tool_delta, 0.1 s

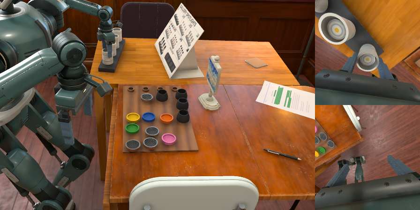R -172 518 628, 1 100 0, -20 0 -98, 110. L -223 750 1503, 0 100 0, 51 0 -86, 55. Base. Camera 838, 3 58 81, 100 -5 0

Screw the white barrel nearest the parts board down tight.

R500500500 L503501500500501559498 B500500500
